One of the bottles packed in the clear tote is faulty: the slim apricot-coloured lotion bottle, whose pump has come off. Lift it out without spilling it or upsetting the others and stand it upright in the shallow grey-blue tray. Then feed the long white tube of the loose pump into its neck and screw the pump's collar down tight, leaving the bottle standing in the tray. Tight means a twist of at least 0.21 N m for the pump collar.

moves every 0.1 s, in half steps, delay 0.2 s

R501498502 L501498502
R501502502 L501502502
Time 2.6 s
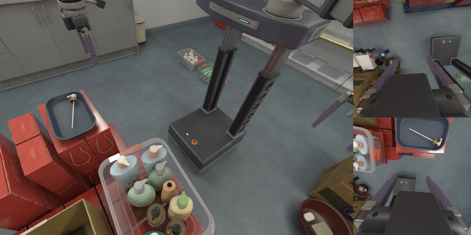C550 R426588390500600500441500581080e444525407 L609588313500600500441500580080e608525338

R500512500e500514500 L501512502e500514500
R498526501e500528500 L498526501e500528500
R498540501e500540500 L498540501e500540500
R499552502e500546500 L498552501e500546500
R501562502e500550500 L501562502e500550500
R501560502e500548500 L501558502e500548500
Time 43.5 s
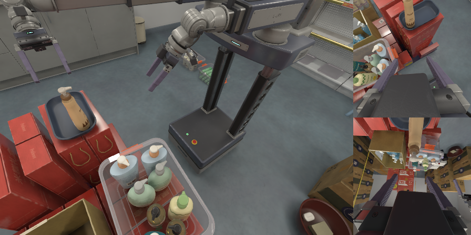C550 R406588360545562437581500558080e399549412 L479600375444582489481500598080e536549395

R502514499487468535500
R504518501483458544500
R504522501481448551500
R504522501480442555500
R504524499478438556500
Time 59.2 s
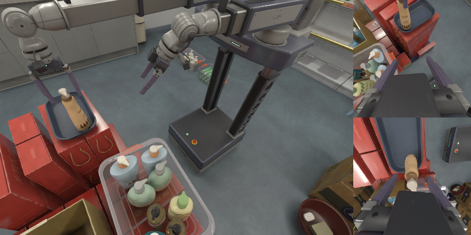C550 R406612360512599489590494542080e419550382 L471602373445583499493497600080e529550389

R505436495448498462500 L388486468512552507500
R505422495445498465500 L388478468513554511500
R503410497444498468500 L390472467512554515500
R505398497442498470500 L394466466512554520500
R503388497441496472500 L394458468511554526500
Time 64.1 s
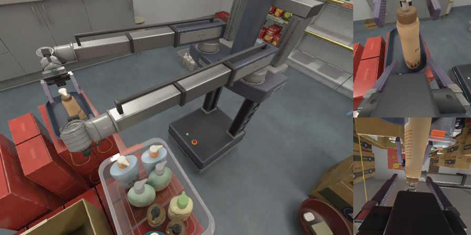C550 R407611358557517420582500558080e394600420 L409636355455557568584500555080e458600327

R502498499500500500472 L488498518500500500492
L478498535
R504498501 L471496547
R504496501 L474496542
L483496529
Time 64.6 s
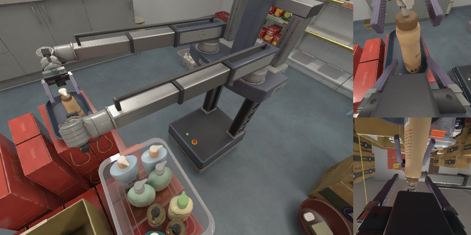C550 R407611358557517420582500558070e394600420 L406636359455558568584500555080e456600330

hold
hold
R502498501500500500460 L502496501500500500460
R502498501500500500460 L502496501500500500460
R502498501498500501460 L501496502500500500460
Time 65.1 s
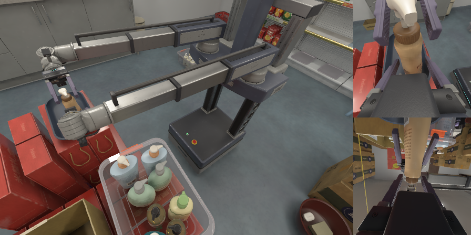C550 R407611358557517420582500558052e394600420 L403636364455557568584500555068e452600335

L500496500500500500460
L500498500500500500490
R500496500500500500460 L502496501500500500490
R502498501500498500466 L502496501500500500490
hold
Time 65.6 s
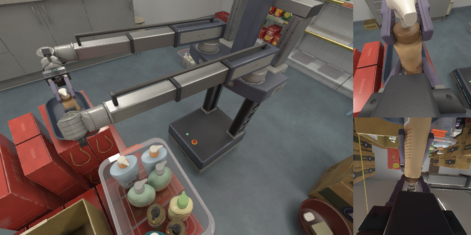C550 R407611358557517419582500557031e394600420 L403636364455557569584500555049e452600335

hold
hold
hold
L500498500
hold
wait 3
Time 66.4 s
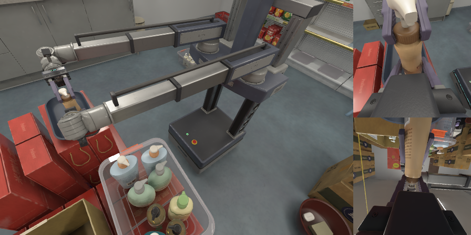C550 R407611358557517420582500558031e394600420 L403636364455557569584500555049e453600335

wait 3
R501498502502504499500
R501498502502508499500
R501498502500514500500
R501498502500520500500
R501498502502526499500
R501498502502526499500
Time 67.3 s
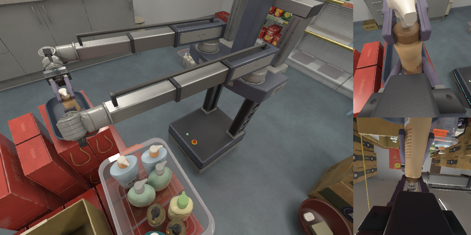C550 R407611358554517417584500554031e396600421 L403636364456557569584500554049e452600334

R498498501502526499500
R498498501500528500500
R498498501500528500500
R501498502500528500500
R498498501500526500500
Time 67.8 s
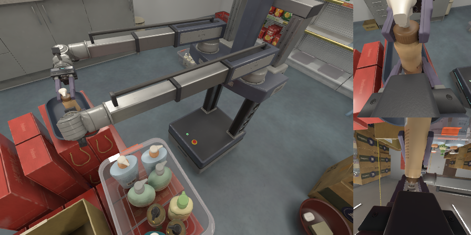C550 R406611358535517408593500536031e407600427 L403636363456557569584500554049e452600334

R499498502500524500500
R499498502500520500500
R501498502500516500500 L501498502500496500500
hold
hold
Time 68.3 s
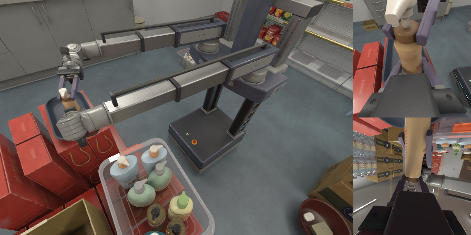C550 R406611358517517403599500517031e418600430 L403636364456557569584500554049e452600334

hold
hold
hold
hold
R501498502500502500500
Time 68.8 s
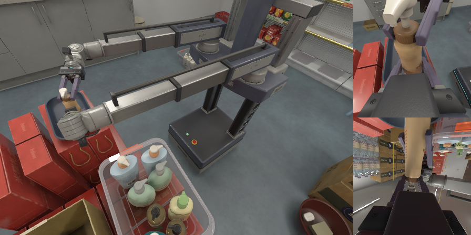C550 R406611358514517402599500514031e420600431 L404636364455557569584500554049e452600335

hold
hold
hold
hold
hold
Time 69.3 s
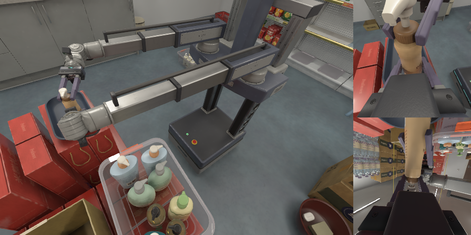C550 R406611358513517402599500514031e420600431 L404636364455557569584500554049e453600335

hold
hold
hold
hold
hold
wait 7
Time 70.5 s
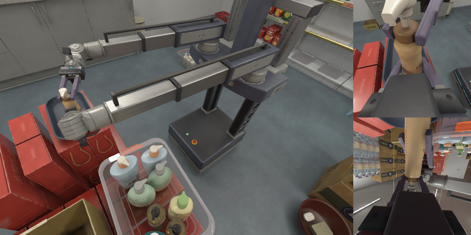C550 R406611358513517402599500513031e420600431 L404636364455557569584500555049e453600335

hold
hold
hold
hold
hold
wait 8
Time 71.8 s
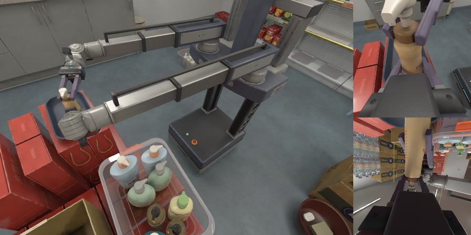C550 R406611358513517402599500513031e420600431 L404636364455557568584500555049e453600335

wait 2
R502498501500500500540 L499498502500500500531
R502498501500500500540
R502498501500500500540
R502498499500500500540
R500498500500500500540 L502496499
R500498500500500500535
hold
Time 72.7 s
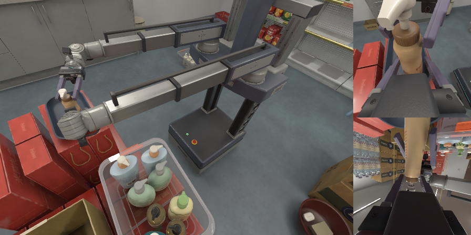C550 R406611358513517402599500513049e420600431 L403636364455557568584500555073e452600335

hold
R502496501
hold
R502496508 L507498496
R498498532 L519498476
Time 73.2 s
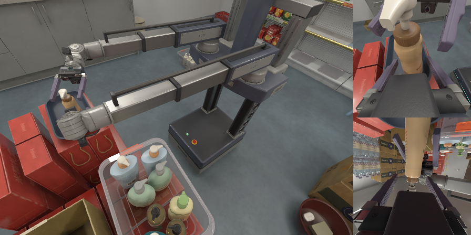C550 R406611358513517402599500513080e420600431 L403636364455557568584500555080e453600335

R495498557 L533496454
R490498579 L544496434
R490496586 L551496428
R491496581 L548498433
R494498562 L536498451
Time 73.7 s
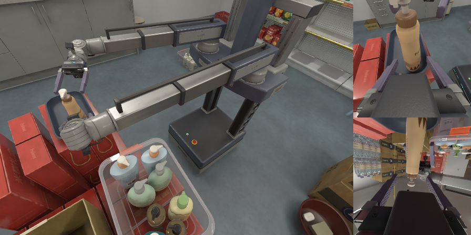C550 R404611370513517402599500513080e419600439 L410636354455557568584500555080e457600328

R497498536 L519498472
L508498490
hold
hold
hold
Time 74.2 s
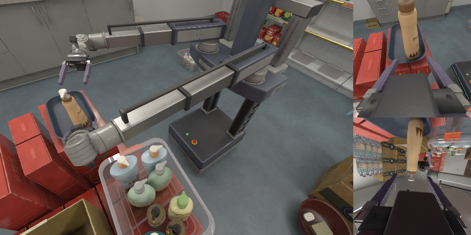C550 R403611380513517402599500513080e418600450 L416636345455557568584500555080e463600318

hold
hold
hold
hold
hold
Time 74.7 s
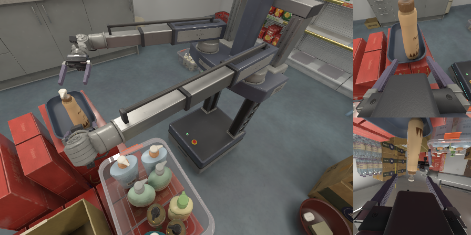C550 R403611380513517402599500513080e418600450 L416636345455557568584500555080e463600318

hold
hold
hold
hold
hold
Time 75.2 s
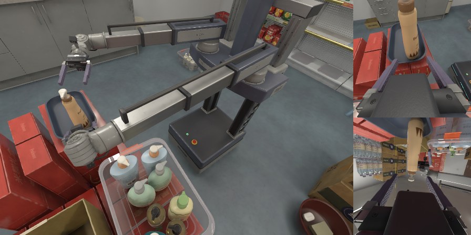C550 R403611380513517402599500513080e418600450 L416636345455557568584500555080e463600318

done
